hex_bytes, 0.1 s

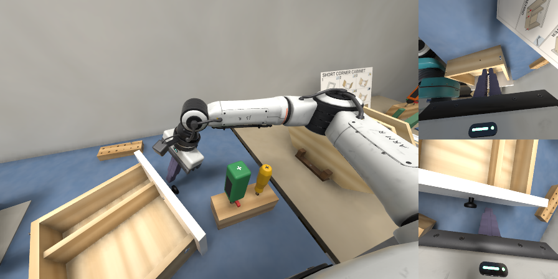R -130 401 283, -38 93 0, -66 -26 70, 0. L -456 322 56, 66 67 33, -48 4 88, 6. Base. Camera 469, 0 64 77, 100 0 0

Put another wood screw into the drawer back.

800800800800800800FF885477B7FD8557D2746FFF800800800
